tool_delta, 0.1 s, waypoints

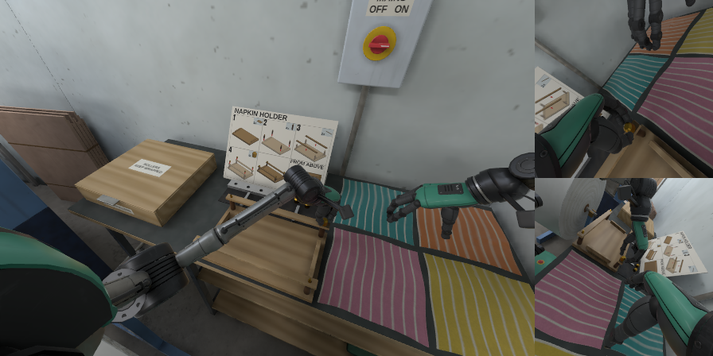R 359 433 323, 0 100 1, -89 0 46, 96, tips 15 -12 123, 21 106 124, 4 106 125, -13 107 122, -28 104 102. L 159 495 398, 2 100 0, -74 2 -68, 20, tips 15 -30 124, 24 -65 125, 7 -64 125, -10 -41 59, -21 -40 54. Base. Head 22 38. Camera 602, -1 65 76, 100 2 0

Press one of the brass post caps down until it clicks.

R500500499500500500500t500500500i500500500m500500500r500500500 L500500494500500500501t500500500i500500500m500500500r500501504l500501504 B500500500 E501499
